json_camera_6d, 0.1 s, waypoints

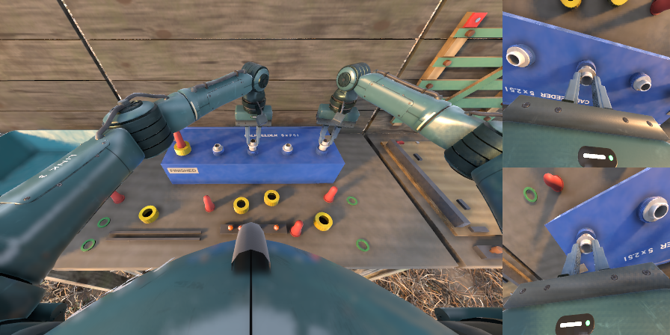R 266 -98 596, 0 67 74, -98 -15 13, 23. L 6 -98 595, -1 67 75, -100 0 -1, 22. Base. Head 0 48. Camera 555, 0 -67 -74
{"right": {"position": [0.266, -0.098, 0.596], "rotation": [-0.200, 0.728, -0.656, -0.980, -0.151, 0.130], "gripper": 0.023}, "left": {"position": [0.006, -0.098, 0.595], "rotation": [0.009, 0.746, -0.666, -1.000, -0.001, -0.014], "gripper": 0.022}, "base": [0.000, 0.000, 0.000], "head": [-0.001, 0.835]}

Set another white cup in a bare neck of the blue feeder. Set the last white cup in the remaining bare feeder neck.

{"right": {"position": [0.266, -0.092, 0.604], "rotation": [-0.199, 0.726, -0.658, -0.980, -0.149, 0.133], "gripper": 0.018}, "left": {"position": [0.006, -0.092, 0.602], "rotation": [0.013, 0.744, -0.668, -1.000, 0.009, -0.009], "gripper": 0.018}, "base": [-0.001, 0.000, 0.000], "head": [0.000, 0.833]}
